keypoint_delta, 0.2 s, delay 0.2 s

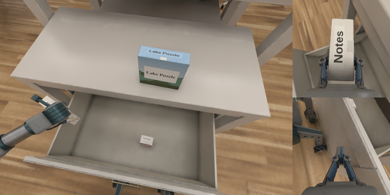R 290 802 -212, -51 61 60, 46 -40 80, 0. L -449 641 225, -54 77 33, 54 2 84, 49. Base. Camera 1111, 0 91 42, 100 0 0

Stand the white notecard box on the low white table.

R500500500 L474402493516501507508501525 B500500500
